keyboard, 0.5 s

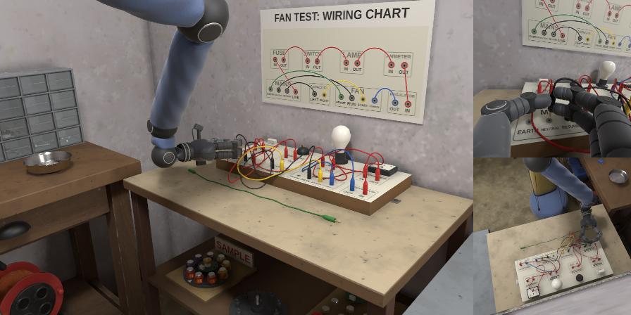R -18 404 1335, 83 7 56, 56 -3 -83, 2, tips 0 -13 159, 15 11 160, -15 12 161. Base. Camera 496, -1 32 95, 100 4 0

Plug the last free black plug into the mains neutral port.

> d1 f10 w1 k1 x2
